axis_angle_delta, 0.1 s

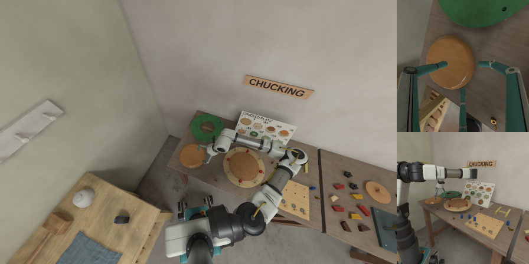R 466 -126 59, 24 31 -92, -62 -68 -39, 90, tips 0 -51 199, 44 25 199, -45 25 200. Base. Head -10 58. Camera 88 -23 1006, 52 -9 -85, -17 -98 -1

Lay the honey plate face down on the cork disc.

position: 2.3 5.8 -1.5; rotation: -0.78 0.62 -0.08 15.6; gripper: 8.9; thumb: 0.0 0.0 0.0; index: 0.0 0.0 0.0; middle: 0.0 0.0 0.0
base: 0.0 0.0 0.0
head: 0.1 0.0
